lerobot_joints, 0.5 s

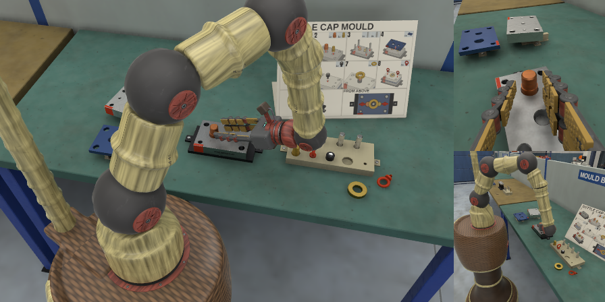R joints 15 26 45 92 63 73 15, 477 123 938, -9 91 -40, 99 10 1, 39. Torso joints 273. Base. Camera -203 -402 1807, 53 40 -75, 59 -81 -2
{"j1.pos": 15.5, "j2.pos": 26.5, "j3.pos": 45.0, "j4.pos": 91.8, "j5.pos": 63.2, "j6.pos": 73.2, "j7.pos": 15.3, "grip.pos": 30, "t1.pos": 272.8, "forward.pos": 0.0, "left.pos": 0.0, "turn_left.pos": 0.0}

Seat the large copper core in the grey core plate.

{"j1.pos": 6.5, "j2.pos": 8.8, "j3.pos": 39.3, "j4.pos": 103.6, "j5.pos": 52.5, "j6.pos": 52.3, "j7.pos": 34.8, "grip.pos": 30, "t1.pos": 272.9, "forward.pos": 0.2, "left.pos": -0.1, "turn_left.pos": 0.0}
